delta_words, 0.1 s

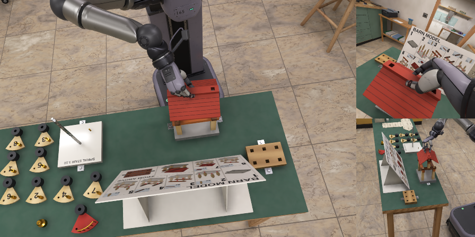R -24 730 442, 49 87 4, 9 0 -100, 7, tips 14 25 104, 13 52 105, 5 37 52, -8 36 47. Base. Camera 958, -8 90 43, 100 9 0

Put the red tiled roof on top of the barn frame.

R down 3 near 1 tipnear 1 ccw 1 close 7t505536481i508466480m500500500r500500500 B500500500
